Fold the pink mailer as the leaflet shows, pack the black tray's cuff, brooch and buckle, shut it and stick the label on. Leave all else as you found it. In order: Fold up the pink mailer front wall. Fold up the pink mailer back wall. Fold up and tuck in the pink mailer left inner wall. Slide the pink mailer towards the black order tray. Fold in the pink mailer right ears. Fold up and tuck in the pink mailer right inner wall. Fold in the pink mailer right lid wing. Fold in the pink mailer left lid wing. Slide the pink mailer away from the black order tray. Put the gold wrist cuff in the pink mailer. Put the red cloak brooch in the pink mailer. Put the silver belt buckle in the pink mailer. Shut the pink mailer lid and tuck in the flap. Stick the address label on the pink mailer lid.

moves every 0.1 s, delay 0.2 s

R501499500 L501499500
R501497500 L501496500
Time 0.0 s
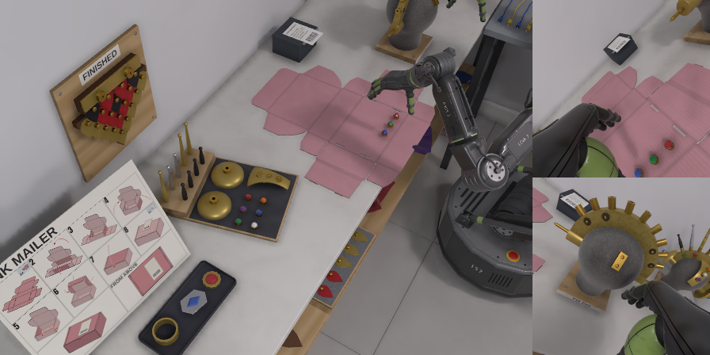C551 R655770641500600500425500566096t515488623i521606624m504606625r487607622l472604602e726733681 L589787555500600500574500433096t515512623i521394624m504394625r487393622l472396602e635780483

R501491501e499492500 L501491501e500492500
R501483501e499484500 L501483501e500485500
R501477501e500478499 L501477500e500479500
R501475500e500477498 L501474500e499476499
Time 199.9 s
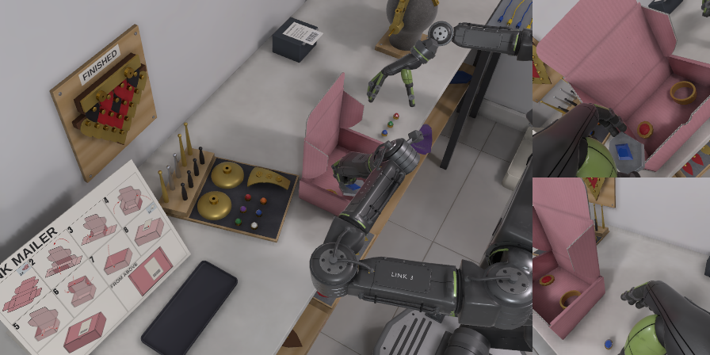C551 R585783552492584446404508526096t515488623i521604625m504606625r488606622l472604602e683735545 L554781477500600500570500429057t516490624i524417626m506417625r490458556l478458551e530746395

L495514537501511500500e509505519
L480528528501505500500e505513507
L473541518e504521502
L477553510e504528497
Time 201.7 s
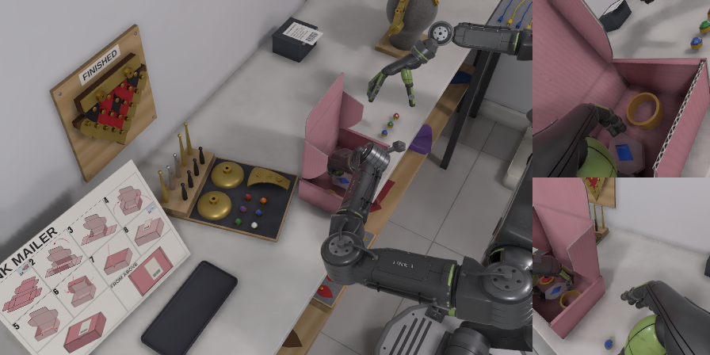C551 R585783552492584446404508526096t515488623i521604625m504606625r488606622l472604602e683735545 L552811503500600500548500412060t515492625i524416626m506416625r490457556l478458551e538761408

Lt500507500i500495500m500492500r500501504l500502505
Lt500502500i500499500r500501503
L501485498t500499500i500501500r500501505l500500502
L503459497l501500502
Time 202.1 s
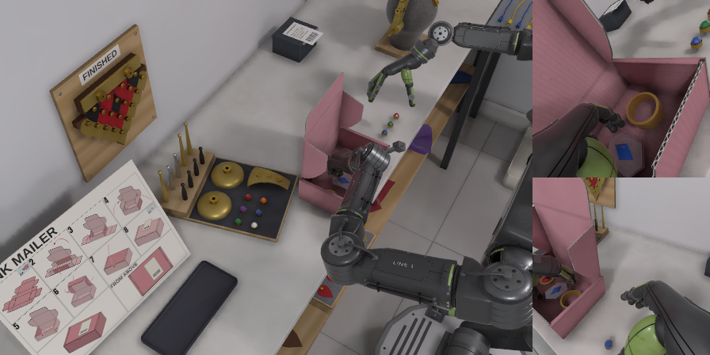C551 R585783552492584446404508526096t515488623i521604625m504606625r488606622l472604602e683735545 L552811503500600500548500412077t515500625i524408626m506407625r490459560l478461555e538761408

L506442494t500513499i500490500m500487500r500500504
L509443488i500488499m500488500r500500502e493469499
L506454478l500500502
L497469466501501500500i500495499
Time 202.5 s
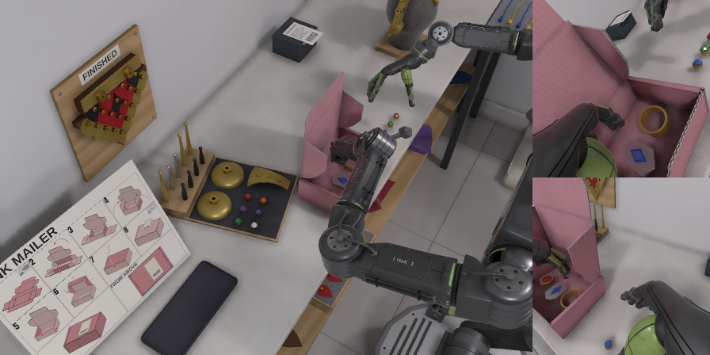C551 R585783552492584446404508526096t515488623i521604625m504606625r488606622l472604602e683735545 L554794501500600501548501412089t515504624i524402626m506399626r490460565l479461557e536754408

L490479458502501501500l500500502
L488484456502501501500t500501500
L489484456502500501500
L489485456502500501500e492492455
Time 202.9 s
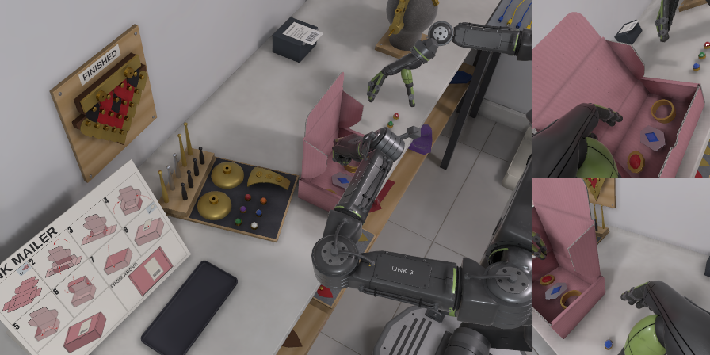C551 R585783552492584446404508526096t515488623i521604625m504606625r488606622l472604602e683735545 L552781486498600503548503412096t515512623i524395624m506393625r490460566l479461559e531747397

L489484455501501501500
L489484455501501501500
L488484455502501501500
L488484455
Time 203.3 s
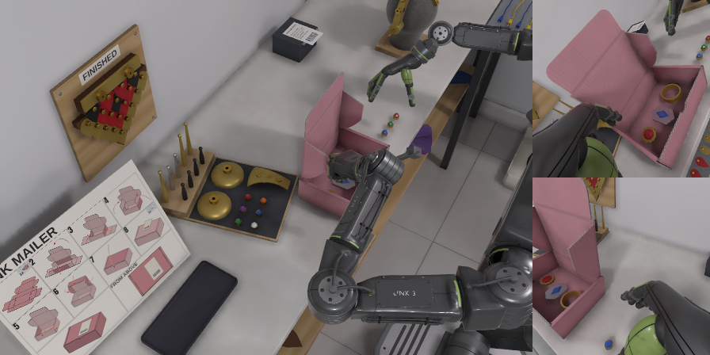C551 R585783552492584446404508526096t515488623i521604625m504606625r488606622l472604602e683735545 L547775467497600506547506412096t515512623i524394624m506393625r490460566l479461559e527744377

L491488465501501500500
L496494483
hold
hold
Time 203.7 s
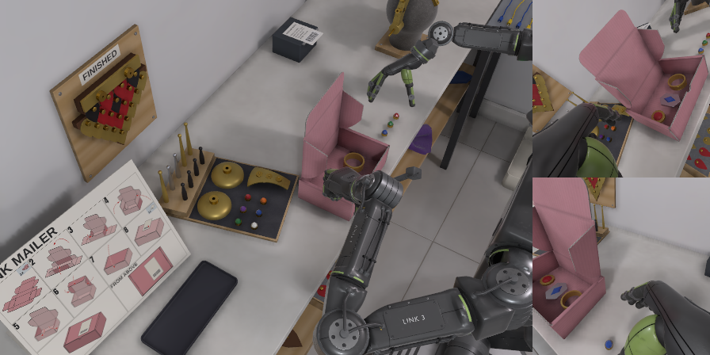C551 R585783552492584446404508526096t515488623i521604625m504606625r488606622l472604602e683735545 L543769451496600508546509412096t515512623i524394624m506393625r490460566l479461559e529743357

hold
hold
hold
hold
hold
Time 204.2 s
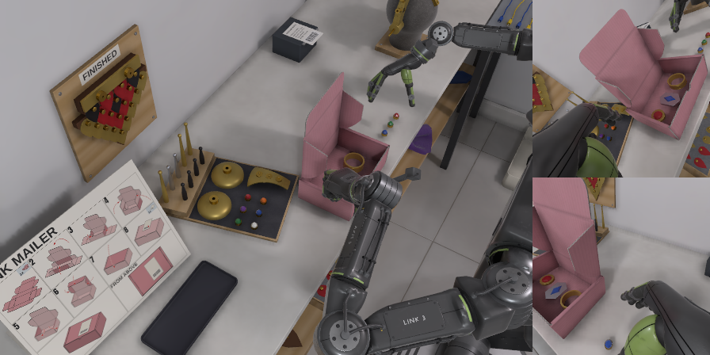C551 R585783552492584446404508526096t515488623i521604625m504606625r488606622l472604602e683735545 L543769452496600508546509411096t515512623i524394624m506393625r490460566l479461559e530743356

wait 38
Li499500500m499500500r500500504l500501502
Li498500500r499500526l502504514
Li497500500m498500500r496470552l499488540
Lr496439550l494454546
Lr498435529l492433527
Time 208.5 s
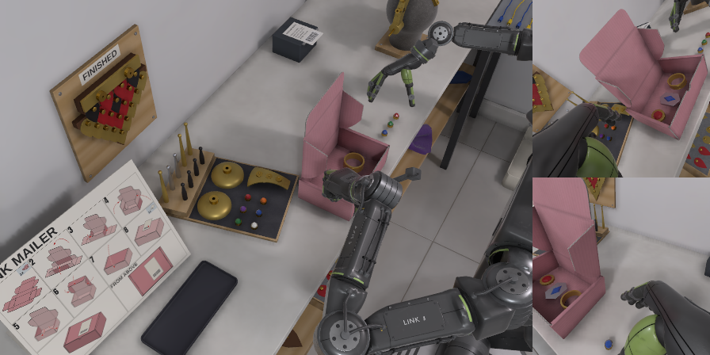C551 R585783552492584446404508526096t515488623i521604625m504606625r488606622l472604602e683735545 L543769452496600508546509411096t515512623i523394624m506393625r490462573l479463563e530743356

Lr501464507l492445504
Lr501485498l499476495
Lr500494499l501494498
R497499497498499499500 L502497503501499501500l501498499
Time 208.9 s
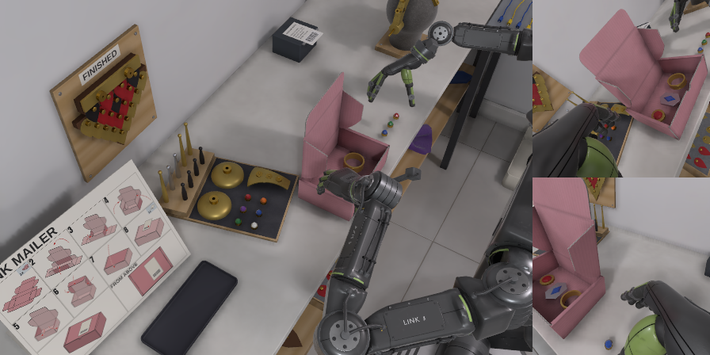C551 R585783552492584446404508526096t515488623i521604625m504606625r488606622l472604602e683735545 L543769452496600508546509411096t515512623i521394624m504393625r487399623l472404606e530743356

R487500489489496496500 L506490522506495506500l500497498
R476502484481493493500 L511483541511491510500
R466508488481493492500 L513480550514489511500e496493560
R461513494484494493500 L513480550514489512500
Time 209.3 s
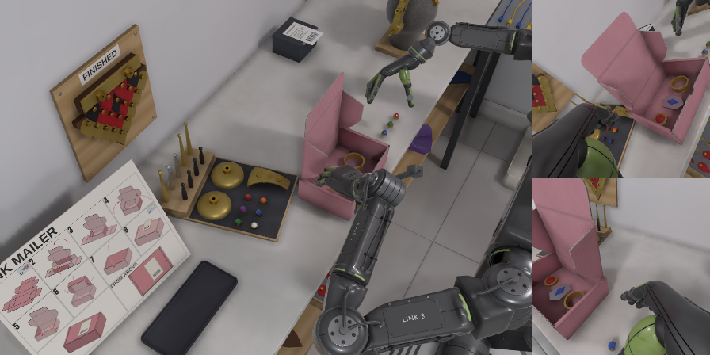C551 R583783550495580440403512523096t515488623i521604625m504606625r488606622l472604602e678735546 L544767456492599511548514413096t515513623i521394624m504393625r487394622l473398604e528742361

R459516497487496495500 L514480547513489512500
R461517496491497497500e438530488 L514481544513490511500
R466516482495499498500e459528489 L514482545513490511500
R471514467498500499500 L514481547513489512500
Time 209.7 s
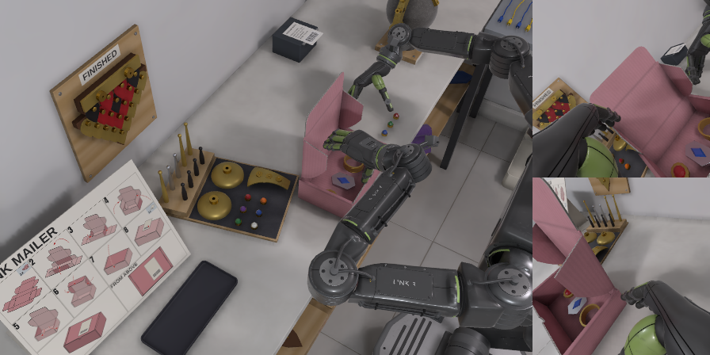C551 R567787546510562422404526509096t515488623i521604625m504606625r488606622l472604602e651741546 L548759478472592527557539427096t515513623i521394624m504393625r487393622l473399604e528739388

R479507465 L515480548514489512500
R488505470 L513480548514490512500
R495505481 L504483546510491509500e528485540
R500506492 L492488542506493505500e524481529
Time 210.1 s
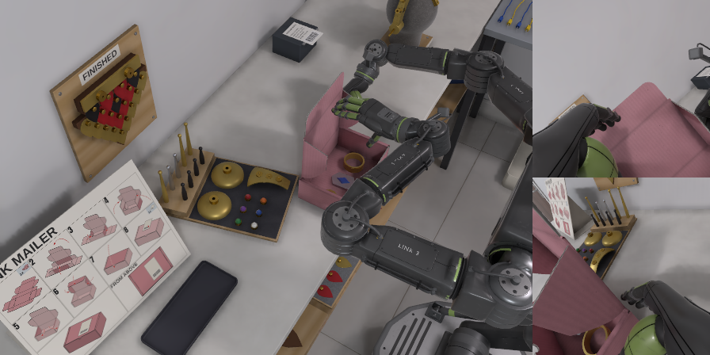C551 R554794534512558419404528506096t515488623i521604625m504606625r488606622l472604602e640749542 L554749503450577539558564449096t515513623i521394624m504393625r487393622l473399604e541736419

R502507497 L475495535501496499500e512489513
R502506498 L460504528497499493500e503500504
R501504498 L455518523494500489500e499510500
L460527519493501488500e501512503
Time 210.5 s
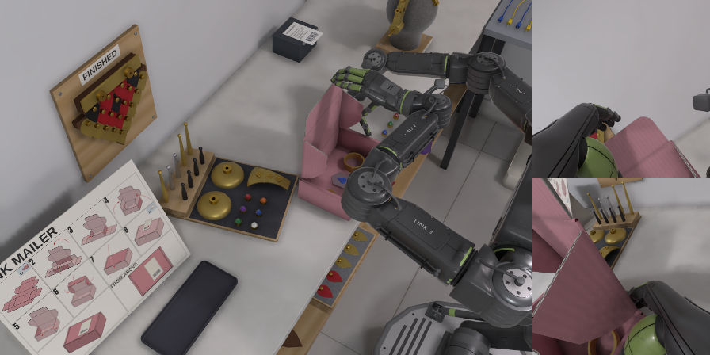C551 R554796531512558420404528506096t515488623i521604625m504606625r488606622l472604602e641750542 L550745520442571539558570459096t515513623i521394624m504393625r487393622l473399604e547730427

L476521512495501492500e502510503
L491509503
hold
Rt497503501
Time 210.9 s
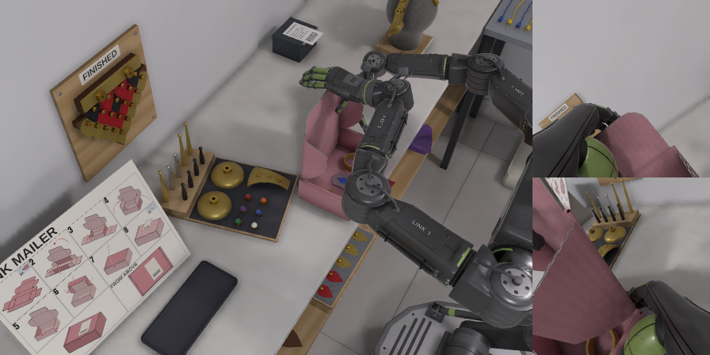C551 R553798531512558419404529506096t517486623i521604625m504606625r488606622l472604602e641751542 L534755529453582532568557453096t515513623i521394624m504393625r487393622l473399604e548734428

hold
Rt496503500
L499499498
hold
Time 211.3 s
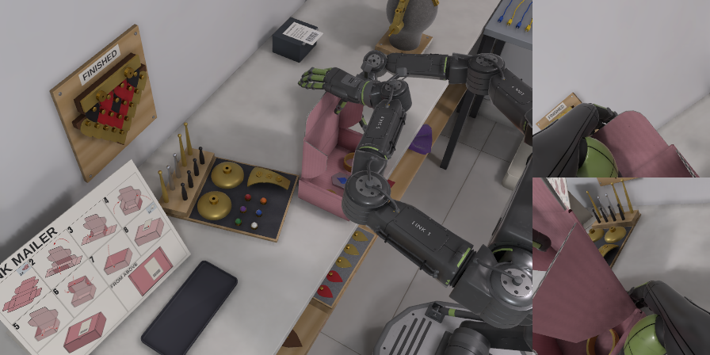C551 R554797531512558419404529506096t517487623i521604625m504606625r488606622l472604602e641751542 L534755528453582532568557453096t515513623i521394624m504393625r487393622l473399604e547734428

Rt496503501
hold
Rt496503501
hold
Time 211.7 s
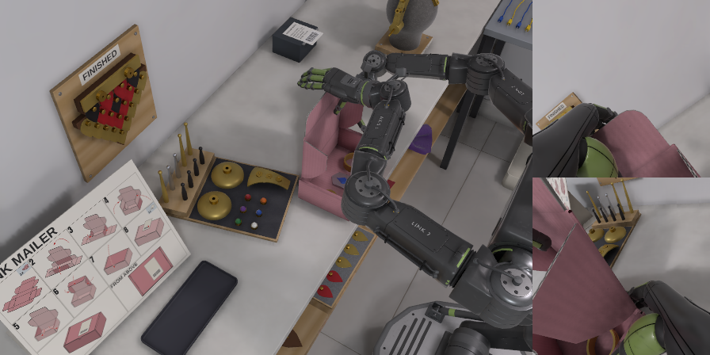C551 R554797531512558419404529506096t516488622i521604625m504606625r488606622l472604602e641751542 L534755528453582532568557453096t515513623i521394624m504393625r487393622l473399604e547734427

hold
Rt496504501
R501501498t494504500 L501499497501500502500
R501502498 L505502495506500510500
R501504498t495504501 L509505493512500517500
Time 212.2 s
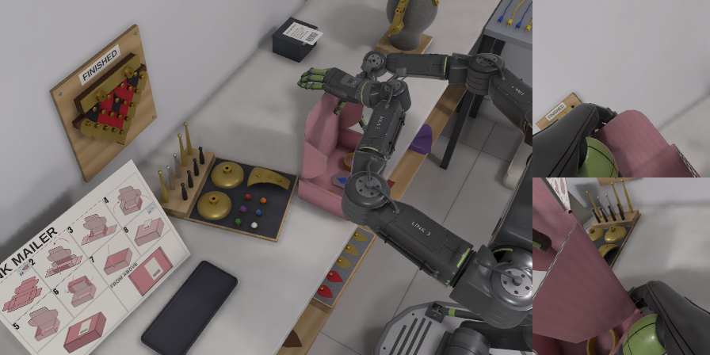C551 R554797531512558419404529506096t516488623i521604625m504606625r488606622l472604602e641751542 L534755528453582532568557453096t515513623i521394624m504393625r487393622l473399604e547734427

Re500504499 L512506493514500520500e499524499
Rt495506501 L511506493513500519500l499498499e501532500
Rt493506501 L509506494511500515500l499497499e503531501
Rt493506501 L506507496508500511500l499497499e503528499
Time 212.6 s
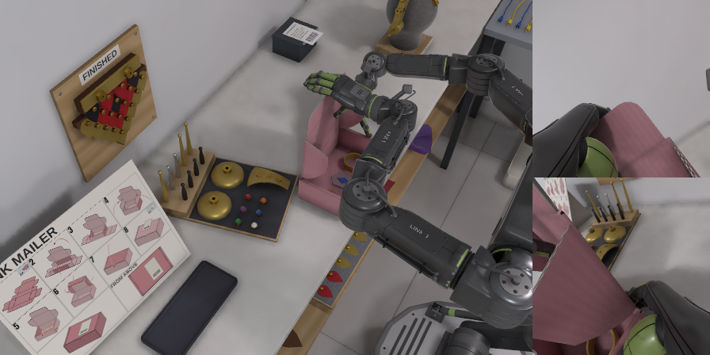C551 R554798531512558419404529506096t517486623i521604625m504606625r488606622l472604602e641751542 L537756526437565543553576463096t515513623i521394624m504393625r487393622l473398604e546740426

L504507497507500509500e504525500
Rt493506501 L503507497508500509500e505525500
L503511497510499512500l500502502e507531498
L503515497511499514500t501498501l500503502e510537498
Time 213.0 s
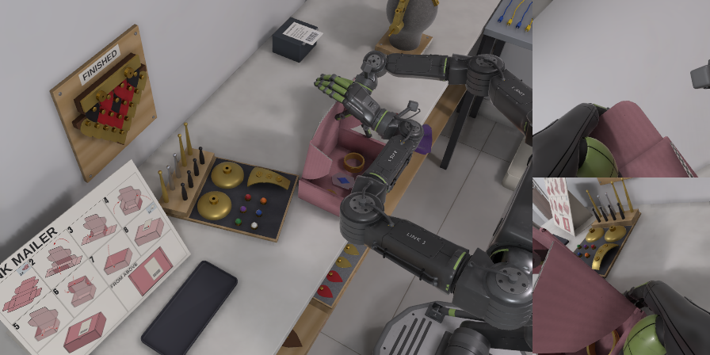C551 R554798530512558419405529506096t516487623i521604625m504606625r488606622l472604602e640751542 L540755525427546551537589473096t515513623i521394624m504393625r487393622l472393600e547751426

R500503499t493506501 L503521497511500513500e511536497
L501524498510500511500l500503502e512532498
Rt492507501 L500523499507500508500t499500500l500504503e512528497
L499523499t500501500e512526497
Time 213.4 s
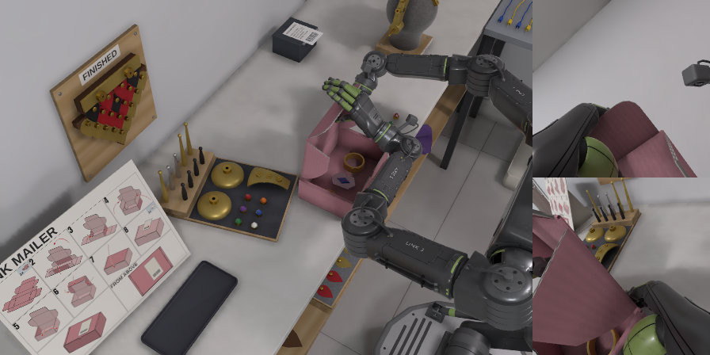C551 R554798530513558419405529506096t516488623i521604625m504606625r488606622l472604602e640751542 L542758524420525555520597485096t515512623i521394624m504393625r487393622l471393601e550763425

L497524500501500500500e512524496
Rt492508501 L496523500500500498500l501502501e511521496
Rt492508501 L497514500499500498500l501502501e507512498
Rt492509501 L497505499
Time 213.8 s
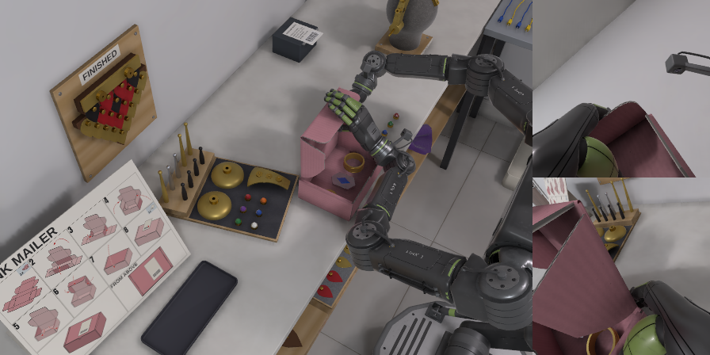C551 R554798531513558419405529506096t516487623i521604625m504606625r488606622l472604602e640751542 L543767524419516557513599490096t515512623i521394624m504393625r487393622l471396603e554774423

Rt493509501 L498501499l500502501
Ri499502499
Rt494510501
Rt494507501 L501494497498501496500t500494502i500505502m500501500r500505500l500498499
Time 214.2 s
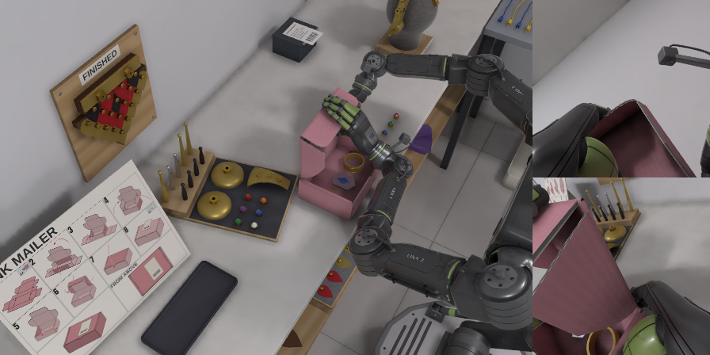C551 R554798530513558419405529506096t516487622i521604625m504606625r488606622l472604602e640751542 L542771524419518556515598489096t515512623i521394624m504393625r487393622l472398603e556777422

Rt494505500 L506481491491503490500t500489502i500508502m500502500
Rt494504499 L511469485486505485500t500488503i500508502
Rt493504500 L514465483485507483500e482483492
R499500499i500503499 L514466486485507484500t499495500i500503500m500502500r500504500e486480498
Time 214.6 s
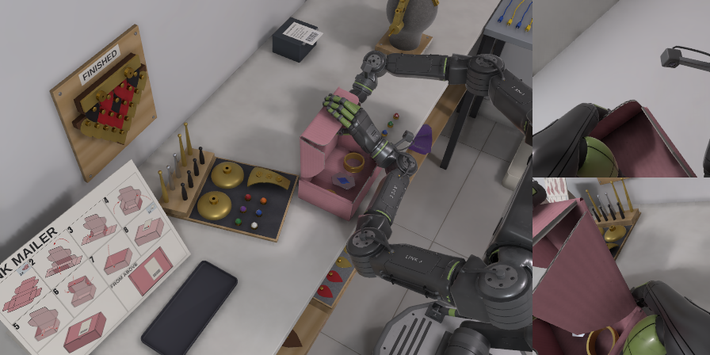C551 R554798531513558419405529506096t517489623i521604625m504606625r488606622l472604602e640751542 L544768523422527556521596483096t516508624i521398625m504394625r487397622l472396603e553776421

R499497500t498505501 L512467490485507484500t500496500e492478505
R498495502501498504500t497507501i501502499m500499500 L508471495485507484500t500504498i500500499m500504500r500503500l500502501e493472508
R497495504503492509500t497506501i501499500 L504474501485507484500t500502498i500502499m500512500r500504500l500508504e492461510
R496497504504488512500t496503500 L500477506485506484500t500501499r500504500e492454509
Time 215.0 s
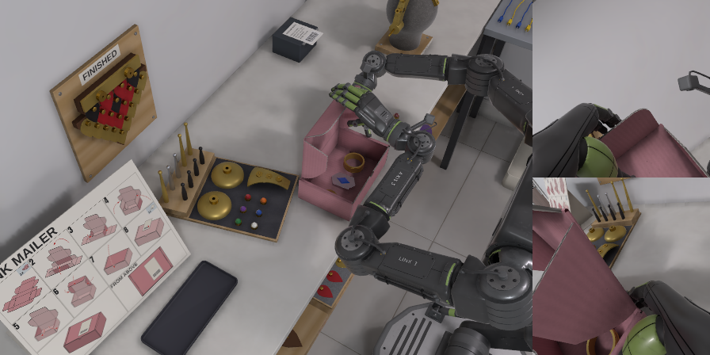C551 R554798531513558419405529506096t516488622i520605624m504606625r488606622l472604602e640751542 L550754517438557554540582459083t515498626i521404626m504396625r487401622l472396602e547768419

R496499503504486513500 L499477507485506484500t500498500i500504500m500505500r500504500e494449508
R498503501504486512500t500499501i500503499 L499477507485507484500t500496500i500502500r500503500l500504502e497451506
R499509496504486512500t502497501 L500477507485507484500t500499500m500501500l500503502
R500510494504489510500t502497501 L501482505488505487500l500502501e504461505
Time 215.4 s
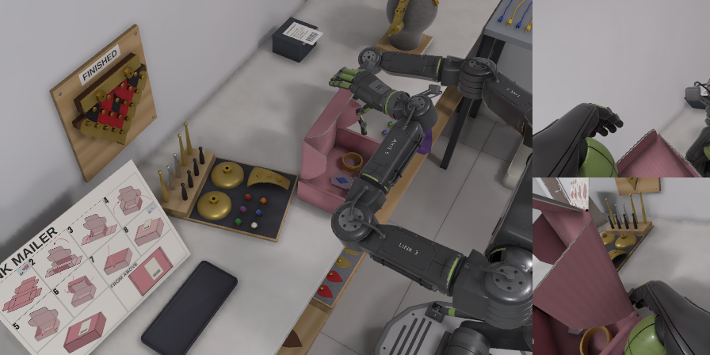C551 R552797533515564424401514492094t513494623i521601626m504605625r488606622l472604602e635753540 L550745519459581542552559438078t515500624i521407625m504407625r487406622l472404606e544749422

R500506495502494506500t502497500i500503499 L501491502494503493500e500473499
Ri500503499
hold
L500500498
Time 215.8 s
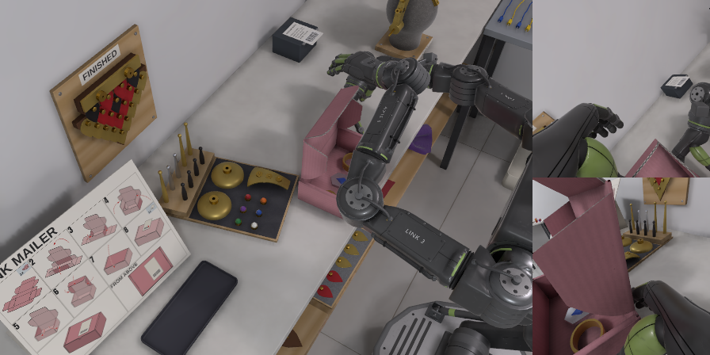C551 R551801532517569430403501477096t515490624i521603625m504605625r488606622l472604602e630756537 L551739521477593529556538426075t515498624i521408625m504408625r487407622l472406607e545733424

Ri501500500
Ri500499500
R501497498
L501498498
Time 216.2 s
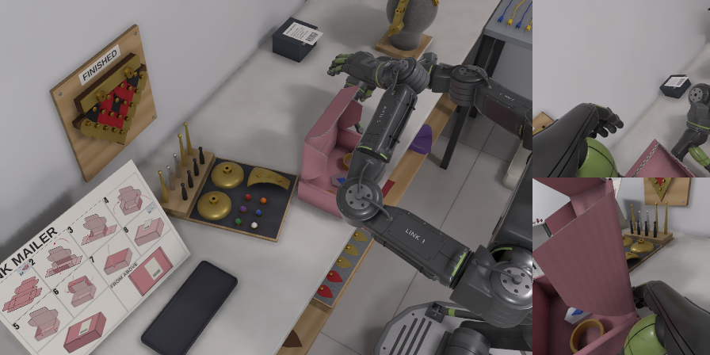C551 R551801532517569430403501477096t515489623i521605625m504605625r488606622l472604602e630756537 L551739521477593530556538426075t515498624i521408625m504408625r487407622l472406608e544733424

Ri500503499
L501499499
hold
Ri500502499r500498500l500499501 L499499499
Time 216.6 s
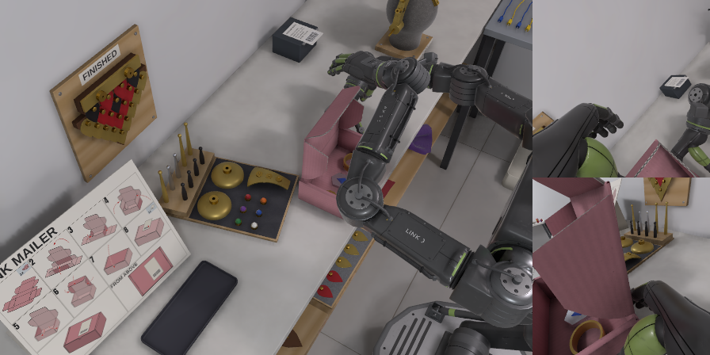C551 R551801532517569430403501477096t515489623i521601626m504605625r488606622l472604602e630756537 L551739521477593530556538426075t515498624i521408625m504408625r487407622l472406608e544733424

Rt500505501i500499500m500498500 L491496503e499492497
R500498497t500501500i500501499m500499500r500499500 L481494508e499482495
R500498496501499500500 L478499512e500481495
Ri501505498 L482507512501500500500e501486498
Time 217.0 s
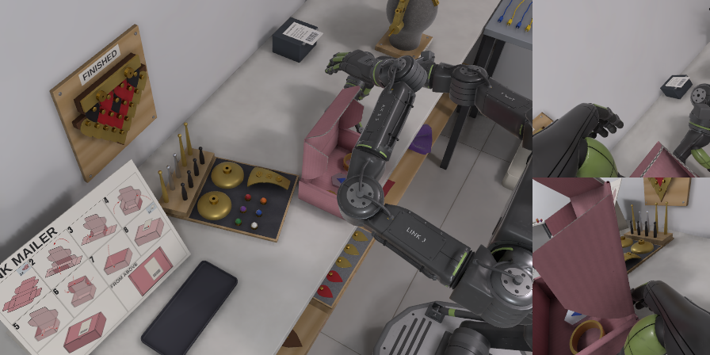C551 R551801532517569430403501477096t515491624i520600626m504604625r488604622l472603603e630756537 L548738522477593529556537426075t515498624i521408625m504408625r487407622l472406608e544732424

R501499497500499500500i501506498 L500512502502501500500e497496495
Ri501507498 L519515488503501499500
Ri501507498 L529515481503501499500
Ri500503499 L529516480503501500500
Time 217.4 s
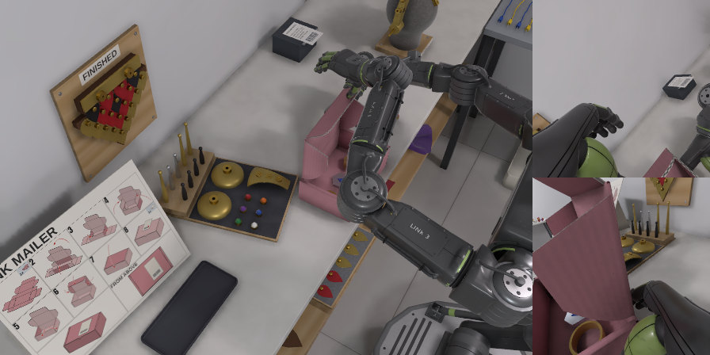C551 R551801531518569430403501476096t515490623i521601626m504604625r488604622l472603603e630756537 L545742525478592531555538426075t515498624i521408625m504408625r487407622l472406608e544726422

Ri500499500 L527519481503502500500
L526523482504502499500
L524525483505502499500t499502500e493517491
L523527484506503499500
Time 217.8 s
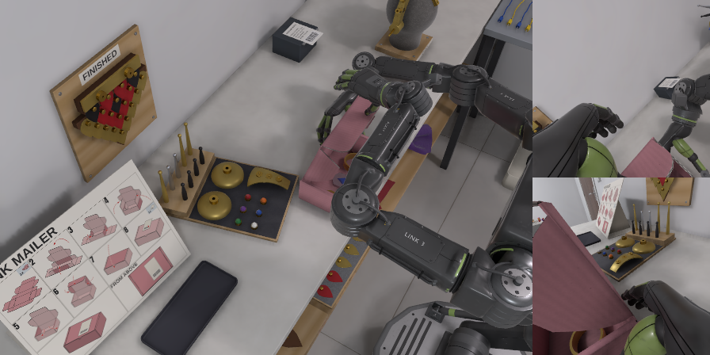C551 R551801531518569430403501476096t515490623i521604625m504604625r488604622l472603603e630756537 L557750518479591536554542427074t515497625i521408625m504408625r487407622l472406608e540732418

L522527484507503498500
L520527485507503498500
L515533488508504498500
L509538491509505498500
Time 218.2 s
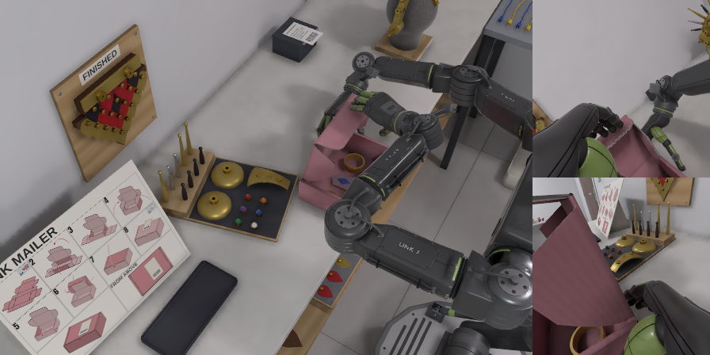C551 R552801531518569430403501476096t515490623i521603625m504604625r488604622l472603603e630756537 L567762511483587546552548429077t515499625i521408625m504406625r487407622l472406608e538741414

L506543493509506497500
R500499499 L504542494509505497500t500499500r500505501
L500530496508504498500r499505501
L497516498507504498500r500501500
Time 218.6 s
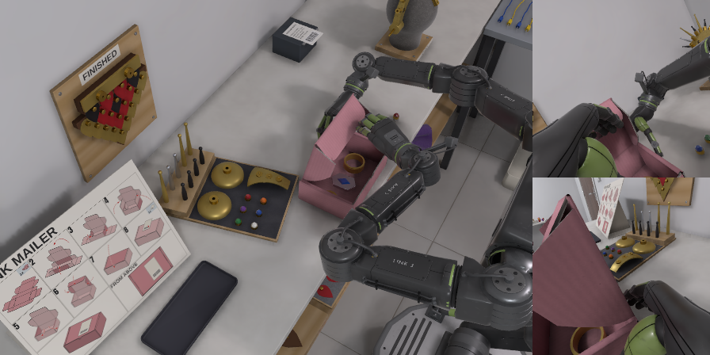C551 R551801531518569430403501476096t515490623i521604625m504604625r488604622l472603603e630756537 L572777508489580559548556433076t514499625i521408625m504408625r488406622l472406608e536756407

L496510500506503498500
L494508500505502499500r500501500l500501501
L493497502500501496500t501496500i500503500m500501500r500501500
L492485504493499492500t500497500m500503500r500503500l500502501
